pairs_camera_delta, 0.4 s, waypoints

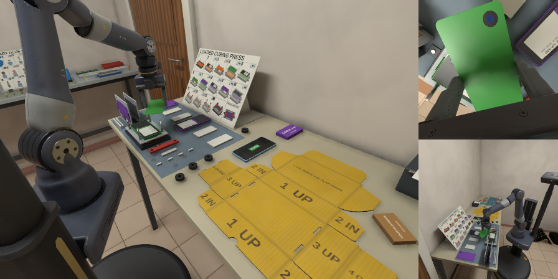R -221 -147 916, 8 85 52, 100 -10 0, 73. Base. Camera 445, -7 -86 -51

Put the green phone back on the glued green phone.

position x=-46 y=+27 z=-48 rotation rx=-2.8 ry=-27.0 rz=-16.3 grip=-3 | base forward=+0 left=+0 turn_left=+0.0
